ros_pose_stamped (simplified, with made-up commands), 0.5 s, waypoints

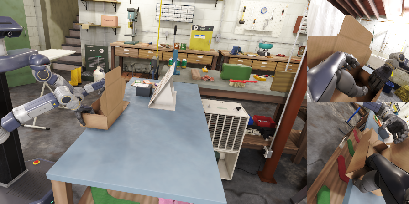R 534 4 24, 18 4 -98, -5 100 4, 5, tips 16 37 123, 21 57 124, 4 58 123, -13 58 121, -27 62 109. L 542 199 143, -9 -94 -34, -86 25 -45, 63, tips 15 -8 125, 21 -86 125, 4 -86 125, -12 -87 122, -27 -89 109. Base. Camera 1120 -826 575, -23 90 -38, 96 27 7
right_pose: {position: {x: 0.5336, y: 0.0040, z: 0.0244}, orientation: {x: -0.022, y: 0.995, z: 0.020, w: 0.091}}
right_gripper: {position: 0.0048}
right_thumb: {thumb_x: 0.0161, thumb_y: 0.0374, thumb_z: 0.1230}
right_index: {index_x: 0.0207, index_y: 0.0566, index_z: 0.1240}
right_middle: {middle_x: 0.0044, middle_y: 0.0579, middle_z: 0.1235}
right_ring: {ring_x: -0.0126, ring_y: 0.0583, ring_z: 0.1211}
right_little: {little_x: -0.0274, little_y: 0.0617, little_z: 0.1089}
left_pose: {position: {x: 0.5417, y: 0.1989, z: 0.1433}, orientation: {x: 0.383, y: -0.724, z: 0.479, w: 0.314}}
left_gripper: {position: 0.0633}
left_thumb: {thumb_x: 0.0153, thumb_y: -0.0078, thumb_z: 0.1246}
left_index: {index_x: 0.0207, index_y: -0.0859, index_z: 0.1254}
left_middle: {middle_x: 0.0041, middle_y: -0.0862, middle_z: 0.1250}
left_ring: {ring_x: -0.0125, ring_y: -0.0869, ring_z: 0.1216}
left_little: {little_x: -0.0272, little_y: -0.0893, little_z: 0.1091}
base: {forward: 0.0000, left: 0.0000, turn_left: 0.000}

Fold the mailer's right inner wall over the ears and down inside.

right_pose: {position: {x: 0.5338, y: 0.0039, z: 0.0239}, orientation: {x: -0.021, y: 0.995, z: 0.020, w: 0.092}}
right_gripper: {position: 0.0000}
right_thumb: {thumb_x: 0.0153, thumb_y: 0.0510, thumb_z: 0.1174}
right_index: {index_x: 0.0202, index_y: 0.0514, index_z: 0.1223}
right_middle: {middle_x: 0.0046, middle_y: 0.0545, middle_z: 0.1216}
right_ring: {ring_x: -0.0118, ring_y: 0.0538, ring_z: 0.1190}
right_little: {little_x: -0.0274, little_y: 0.0616, little_z: 0.1089}
left_pose: {position: {x: 0.5403, y: 0.1539, z: 0.1809}, orientation: {x: 0.328, y: -0.834, z: 0.371, w: 0.244}}
left_gripper: {position: 0.0636}
left_thumb: {thumb_x: 0.0154, thumb_y: -0.0075, thumb_z: 0.1246}
left_index: {index_x: 0.0206, index_y: -0.0853, index_z: 0.1254}
left_middle: {middle_x: 0.0041, middle_y: -0.0856, middle_z: 0.1250}
left_ring: {ring_x: -0.0120, ring_y: -0.0865, ring_z: 0.1217}
left_little: {little_x: -0.0273, little_y: -0.0891, little_z: 0.1091}
